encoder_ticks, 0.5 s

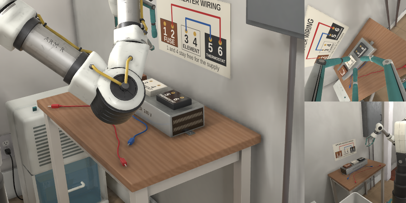R joints 35 38 -19 130 -132 104 38, 514 -131 308, 55 20 -81, -82 -6 -57, 36, tips 0 -24 200, 21 12 199, -21 12 199. Torso joints 446. Camera -251 -1286 719, 51 77 -40, 82 -57 -6
2450,2479,1836,3523,547,3230,2480,36,0,-24,200,21,12,199,-21,12,199,446

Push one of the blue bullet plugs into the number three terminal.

2580,2387,1647,3395,561,3222,2819,36,0,-24,200,21,12,200,-21,12,200,446
